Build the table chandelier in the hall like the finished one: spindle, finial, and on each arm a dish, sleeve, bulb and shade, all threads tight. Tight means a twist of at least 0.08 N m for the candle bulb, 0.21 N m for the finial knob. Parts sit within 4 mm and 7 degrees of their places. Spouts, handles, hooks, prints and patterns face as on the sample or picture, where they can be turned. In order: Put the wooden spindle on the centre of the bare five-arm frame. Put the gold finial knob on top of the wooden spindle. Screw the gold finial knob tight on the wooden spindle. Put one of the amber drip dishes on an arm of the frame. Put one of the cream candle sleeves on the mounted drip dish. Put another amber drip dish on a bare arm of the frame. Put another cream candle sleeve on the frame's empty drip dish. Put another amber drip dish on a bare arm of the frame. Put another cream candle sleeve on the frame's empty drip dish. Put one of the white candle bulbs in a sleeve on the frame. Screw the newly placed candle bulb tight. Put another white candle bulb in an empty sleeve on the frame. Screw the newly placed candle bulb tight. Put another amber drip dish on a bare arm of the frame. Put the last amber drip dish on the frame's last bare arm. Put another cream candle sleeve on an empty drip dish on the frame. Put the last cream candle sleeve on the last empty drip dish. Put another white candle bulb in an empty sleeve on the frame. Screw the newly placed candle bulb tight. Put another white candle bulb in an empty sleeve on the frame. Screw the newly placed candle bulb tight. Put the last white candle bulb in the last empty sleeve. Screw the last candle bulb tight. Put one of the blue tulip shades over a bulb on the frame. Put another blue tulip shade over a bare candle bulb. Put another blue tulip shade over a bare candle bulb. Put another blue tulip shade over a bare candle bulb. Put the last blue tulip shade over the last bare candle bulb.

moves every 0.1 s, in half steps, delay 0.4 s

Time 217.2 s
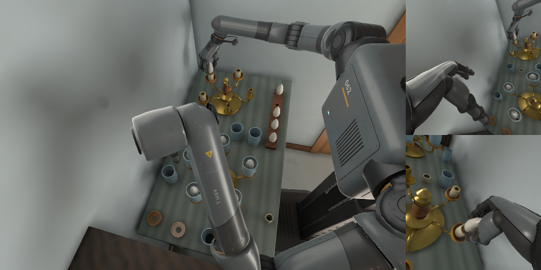C559 R490709477500600500412500453029t516524624i526570625m506568625r487540566e579642439 L463622321500600500556500417096t517513622i529394623m506393625r487460567e515630244

R499498498501596502500t504512498m500494499r500500497e530556452
R498500499502598501500i499492498r500500497
R498500499502600501500
R497498497502600501500t507512497r500501497
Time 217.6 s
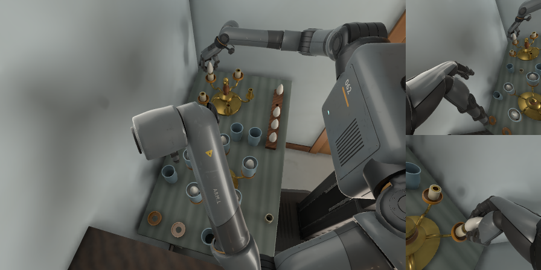C559 R490709477501600500401501513026t514526623i526569625m506567624r487540562e592650435 L463622321500600500556500417096t517513622i529394623m506393625r487460567e515630244

R495498497502602499500
R493498496502602499500m500499499r500501498
R490496493502600499500t508511498m500499500r500501499
R488496493502586499500t509511498r500501499 L495502497
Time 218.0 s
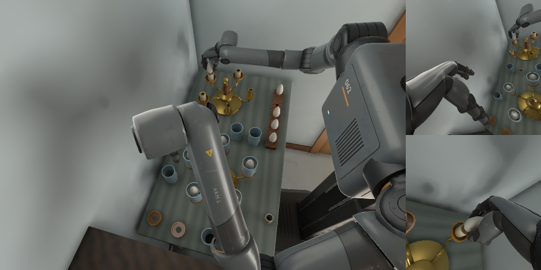C559 R491709478500600499443500582023t513527623i525568625m506563623r487541558e589662422 L464621321500600500556500417096t517513622i529394623m506393625r487460567e515630244

R484496494502570499500t510511498r500501499 L495502497
R484496496502542499500m500500499
R487494498500516500500t505511497i500494499m500498499
hold
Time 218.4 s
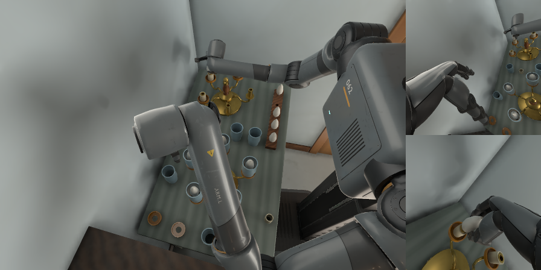C559 R492710477500600500502500600019t512528623i525566624m506562623r487542557e572665413 L464621321500600500556500417096t517513622i529394623m506393625r487460567e515630244

R490496501t506511498m500498500
R492494500t506509498i500495499 L497502503
R492494500500500500500t503504499i500498499m500501500
R490492501t501500500i500501500
